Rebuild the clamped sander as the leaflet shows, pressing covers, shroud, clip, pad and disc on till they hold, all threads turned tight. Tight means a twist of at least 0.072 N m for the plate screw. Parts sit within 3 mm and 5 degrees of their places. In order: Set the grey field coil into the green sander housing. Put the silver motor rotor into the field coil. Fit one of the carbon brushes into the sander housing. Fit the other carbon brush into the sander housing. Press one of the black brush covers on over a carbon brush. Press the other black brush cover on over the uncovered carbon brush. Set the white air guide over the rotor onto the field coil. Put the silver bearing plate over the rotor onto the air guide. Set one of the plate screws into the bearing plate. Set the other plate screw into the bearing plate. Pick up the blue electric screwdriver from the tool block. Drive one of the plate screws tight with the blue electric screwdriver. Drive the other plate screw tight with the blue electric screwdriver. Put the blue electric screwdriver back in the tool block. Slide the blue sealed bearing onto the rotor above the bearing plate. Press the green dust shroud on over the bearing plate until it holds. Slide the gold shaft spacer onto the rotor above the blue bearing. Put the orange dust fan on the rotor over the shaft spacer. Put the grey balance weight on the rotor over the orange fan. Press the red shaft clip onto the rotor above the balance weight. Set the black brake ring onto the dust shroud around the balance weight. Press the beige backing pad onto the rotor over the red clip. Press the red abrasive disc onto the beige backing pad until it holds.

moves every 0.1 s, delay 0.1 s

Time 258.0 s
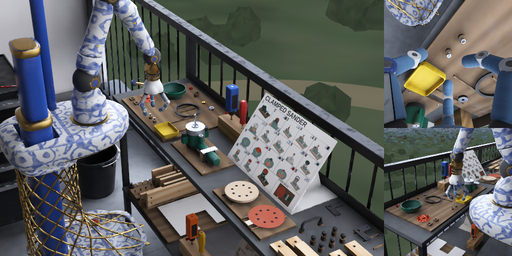C530 R458805819500600500577500564052t500458644i526515633m474515633e420672802

Rt500512491i489494500m511494500
R500500500t500509495i490494500m509494500
Rt500507498i495497500m505497500
Rt500505499i497498499m503498499
Rt500505500
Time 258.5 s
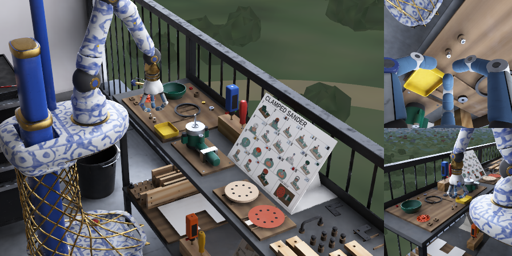C530 R458805819500600501577500564024t500473633i514508633m486508633e420672802

R501504500t500506500m501499500
R501512500t500506500
R501519501t500506500
R500522500t500505500
R500519500t500501499i498499499m502499499
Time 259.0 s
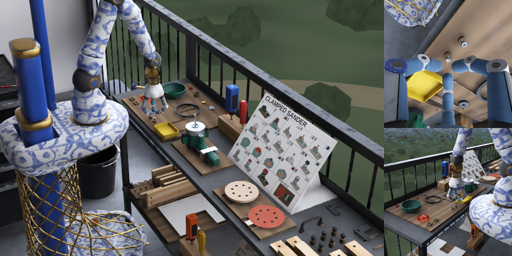C530 R458811819500600500577500564016t500482633i513508632m487507633e424675804

R500514500501500501500t500502498i495497497m505497497
R500509500t500501499i499500499m501499499
Rt500504499i497498498m503498498
Rt500505498i495497497m505497496
Rt500500501i502501502m498502501
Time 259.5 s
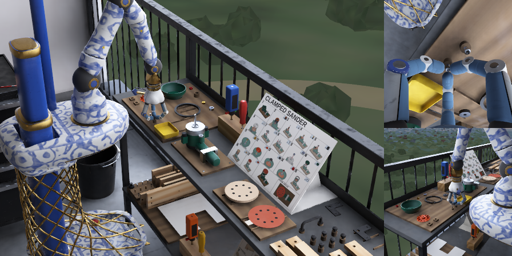C530 R458816819499600501577500564009t500486631i510506630m490505631e431678807

Rm496503503
Rt500499501i502501502m498501502
Rt500502499i497498498m503498499
Rt500501501i499500501m501500501
Rt500504501i497498501m503498501
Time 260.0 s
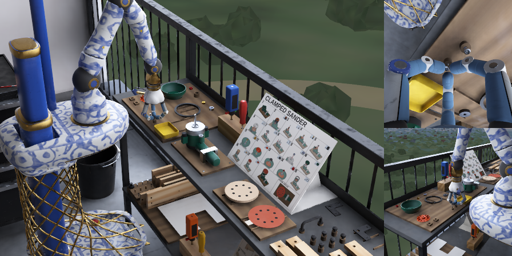C530 R458816819499600501577500564008t500487631i510505631m491505631e431678807

Rt500504501m503498501
Rt500505500i496498500m504498500
Rt500500499i499499499m501499499
Rt500502498i496498497m504498497
Ri495497496m504497496
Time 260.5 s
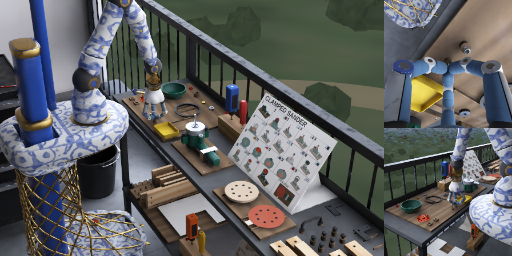C530 R458816819499600501577500564004t500489632i509505633m492505633e431678807

Ri496498497
hold
Rm504498497
hold
R500499500
R500495500
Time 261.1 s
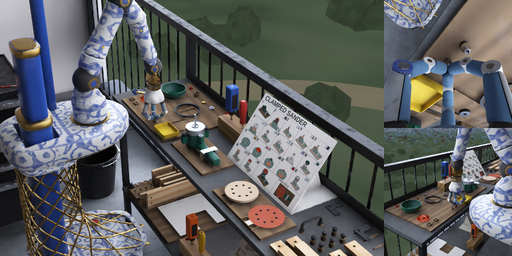C530 R458816819499600501577500564004t500489632i508504632m492504632e431678807

R500492500
R500491500
R500489498500499500500
R500486494500497500500
R501484487500494500500
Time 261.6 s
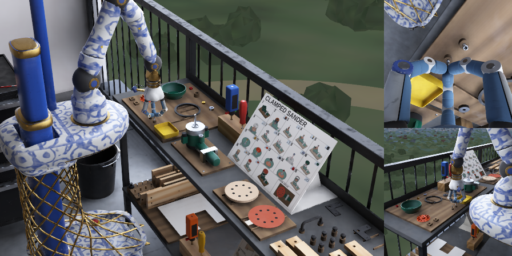C530 R458812819499600501577500564003t500489632i508504632m492504632e427676805

R502484479499490500500
R502484471499486500500
R503483464500483500500
R503484460500482500500
R504484460499481500500
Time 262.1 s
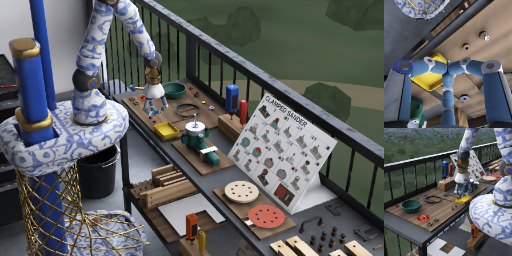C530 R459803807499600501562499579003t500489632i508504632m492504632e420671794

R506484461499481501500
R509484463499481501500
R513484465499481500500
R517484467499481500500
R520485469499482501500
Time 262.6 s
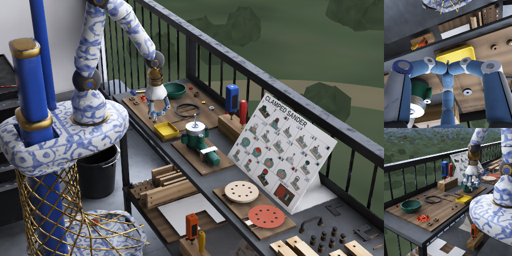C530 R463795787499600501532499595003t500489632i508504632m492504632e414668784

R525485472499482501500
R529484474499481500500
R534484476500481500500
R538485478500481500500
R542485481500481500500
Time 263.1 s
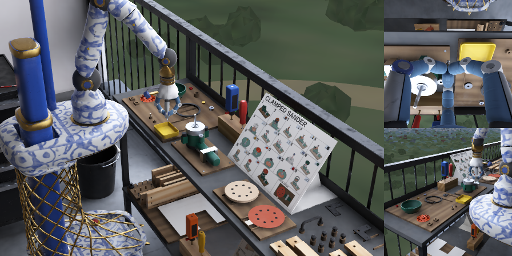C530 R477787772498600500498500600003t500489632i508504632m492504632e419669781

R543487483499481500500
R544491483499481500500e531513500
R540498484500483499500t500503498i497498498m503498498e531514499
R532504488500487499500
R524509491500490499500
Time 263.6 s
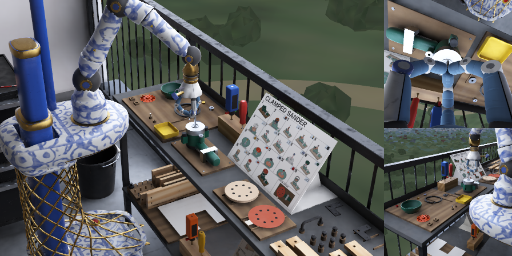C530 R499781763497600500465499594003t500489632i508504632m492504632e435675780

R517514493500493499500
R512517495500495499500
R508519497500496499500
R506520498
R504520498500499500500
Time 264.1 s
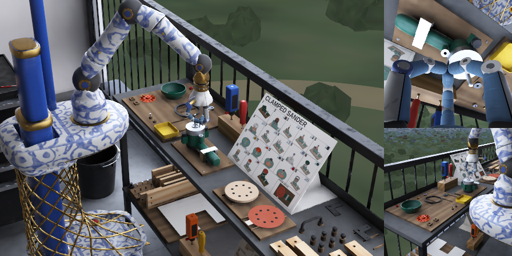C530 R508789760498600500453499588003t500489632i508504632m492504632e445681779

R501516499
R500508500
hold
hold
R500500500500500498500
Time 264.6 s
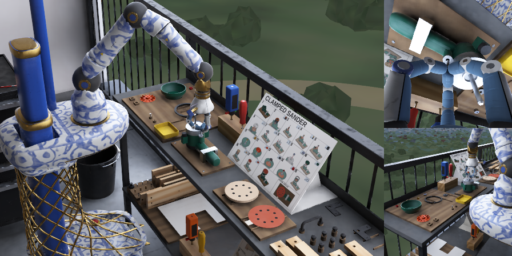C530 R509795759498600500452499588003t500489632i508504632m492504632e448684778

R500501500
R500503500
R500504500501500499500
R500505500
R500504500
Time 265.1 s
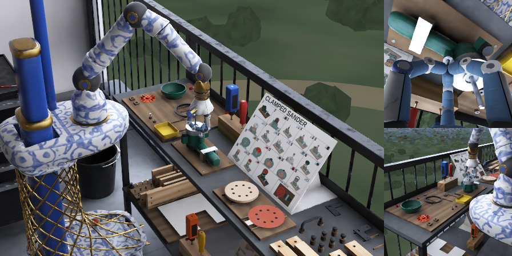C530 R509796759500600500452500588003t500489632i508504632m492504632e448684777

hold
hold
hold
R500500500
Ri498498499m502499499
Rt500501499i499499499m501500499
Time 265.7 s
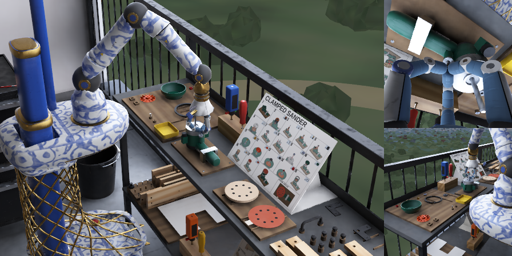C530 R509797760501600500452500588003t500489632i508504632m492504632e448684777

Rt500499500i501500500m499500500
Rt500498500i501501500m499501500
Rt500497500i502501500m498501500
Rt500497500i504502500m496502500
Ri503502500m496502500
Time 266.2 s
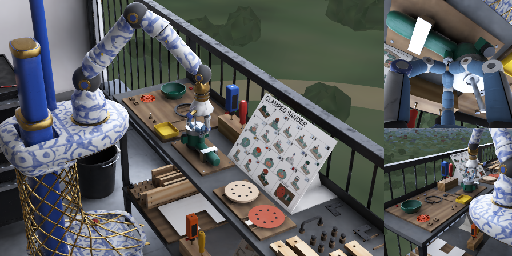C530 R509797760501600500452500588007t500487632i509505632m491505632e448684777

hold
R500499500
R500494500
R500489500
R500483500
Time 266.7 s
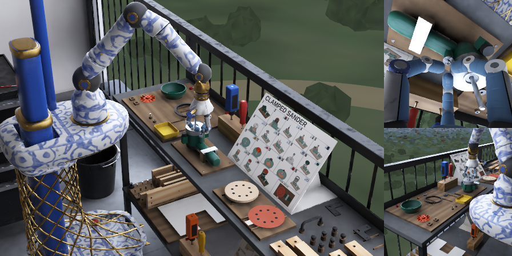C530 R509796760501600500452500588012t500486632i512507632m488507632e448684777

R500481500
R500487500
hold
hold
hold
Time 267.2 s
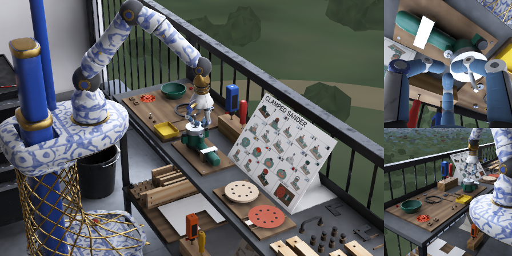C530 R509790759501600500452500588012t500486632i512507632m488507632e445681777

R496484506
R491470513
R483471527
R476483539
R471495547
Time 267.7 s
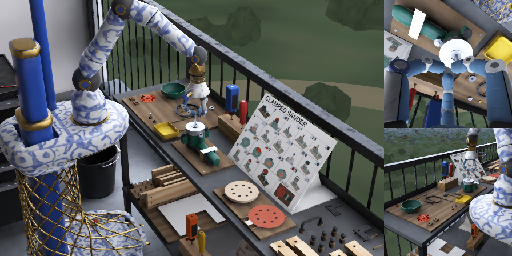C530 R504781767501600500452500588013t500486632i512507632m488507632e437677780

R469503547
R469509546
R468513544
R466516543
R465518542
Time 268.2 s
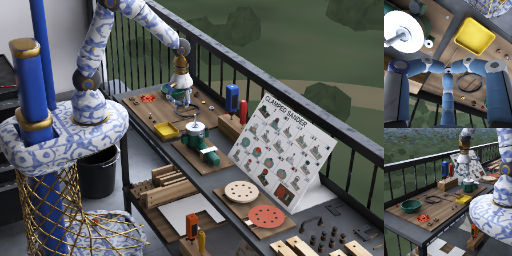C530 R487784791501600500452500588013t500486632i512507632m488507632e425671786

R465519541
R466520540
R465522538
R464523538
R464523538
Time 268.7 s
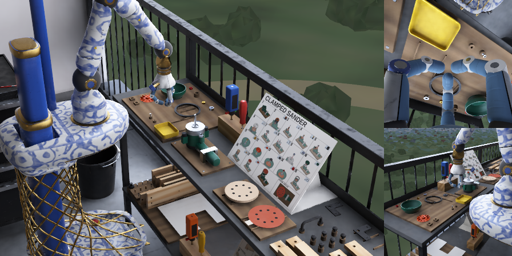C530 R469795812501600500452501588013t500486632i512507632m488507632e420670791

R466522536
R471519530
R478514523e499504518
R487507513
hold
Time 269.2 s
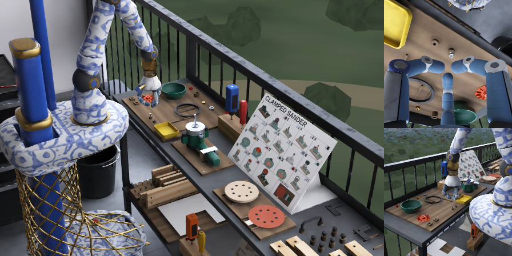C530 R454805828500600500452500588013t500486632i512507632m488507632e421672801

R500500500
hold
R500501500
R500508499
R500515499
